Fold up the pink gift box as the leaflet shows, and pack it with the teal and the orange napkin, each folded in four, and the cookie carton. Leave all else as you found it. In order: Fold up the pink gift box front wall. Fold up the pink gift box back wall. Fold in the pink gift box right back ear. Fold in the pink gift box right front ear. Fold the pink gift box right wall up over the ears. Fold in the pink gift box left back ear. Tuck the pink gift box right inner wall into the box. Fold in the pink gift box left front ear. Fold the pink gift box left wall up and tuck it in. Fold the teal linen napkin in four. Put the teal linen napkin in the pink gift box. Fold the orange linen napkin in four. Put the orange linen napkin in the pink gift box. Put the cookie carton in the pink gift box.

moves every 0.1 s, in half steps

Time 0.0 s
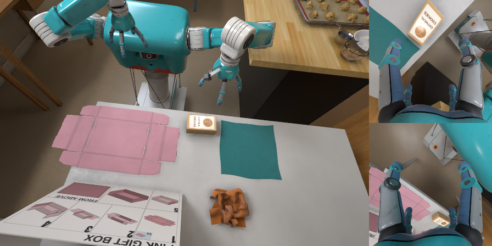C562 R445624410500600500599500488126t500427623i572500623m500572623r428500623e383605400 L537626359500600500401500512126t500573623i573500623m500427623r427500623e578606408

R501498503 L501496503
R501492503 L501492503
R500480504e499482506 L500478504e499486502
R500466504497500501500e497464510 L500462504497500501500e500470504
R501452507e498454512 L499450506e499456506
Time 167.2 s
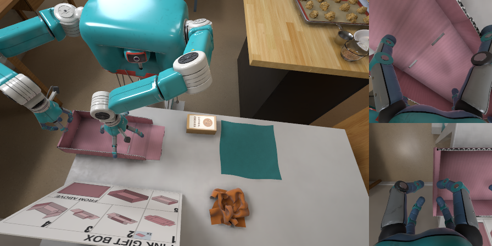C562 R384659333500600499565499424039t500474623i526500623m500527624r474500623e327613377 L441667327500600501492501400126t500597606i581500617m500404609r418500617e509590341

R496496498505498503500
R496496500i496500499 L504504502
R495498502 L504506502
R495500502 L504506502
R495502502i495500498
Rm500499499
hold
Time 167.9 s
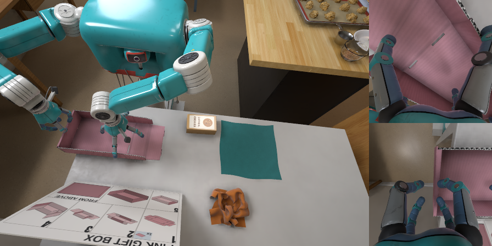C562 R383659332499600501565501424040t500474623i527500624m500527623r474500623e328613377 L441668327500600501492501400126t500597606i581500617m500404609r418500617e509591341

Ri494500498 L504506502
Ri494500498
R495504502m500498500
R495510502
R495514502i493500498
R495518502
R495522502m500497500
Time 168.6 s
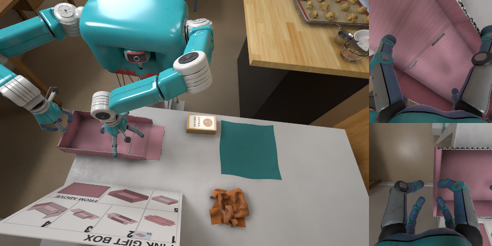C562 R383659332500600500565500424040t500474623i527500623m500527623r474500623e328614377 L442668327500600501492501400126t500597606i581500617m500404609r418500617e509591341

R495522502
R495524502 Lt500496504m500503502
hold
R494526503503500504500i492500500
Rm500497501
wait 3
Rm500497501
Ri492500500
Rm500497502
Ri492500501
hold
hold
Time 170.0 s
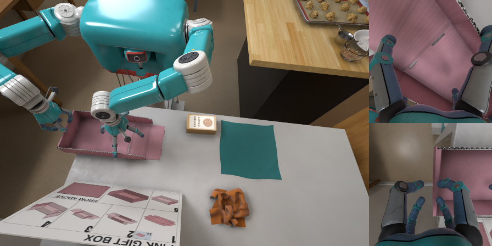C562 R383659332501600499565499424039t500474623i526500623m500526624r474500623e327614377 L442668327500600501492501400126t500597606i581500617m500404609r418500617e509591341

Ri492500500
hold
R498500499501504503500
R498500499502510505500m500497500
R500496500501514507500
R501482503499516506500i494500498
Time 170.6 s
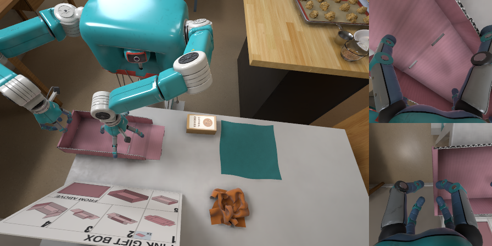C562 R384658332499600500559501420039t500474623i522500624m500526625r474500623e328613376 L441668327500600501492501400126t500597606i581500617m500403608r418500617e509591341

R500476500499522502500t500497500i500500498m500501499r496500500
R503482499496528498500i506500499m500504499
R505492498495532497500t500497500i509500500
R504498497495534497500
R504498497496536498500m500502500
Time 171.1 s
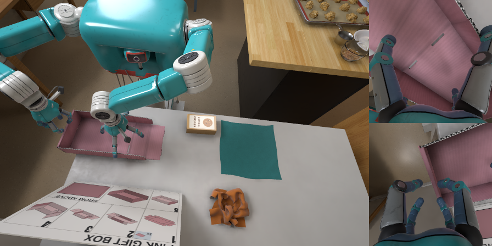C562 R384656332500600497535497406045t500470623i528500623m500529623r470500623e328612377 L441668327500600501492501400126t500597607i581500617m500403608r418500617e509590341

R504496497496536498500i503500500
R504496497495534497500
R503498499495534497500i501500500
R503498499495534497500
R503498499496534495500
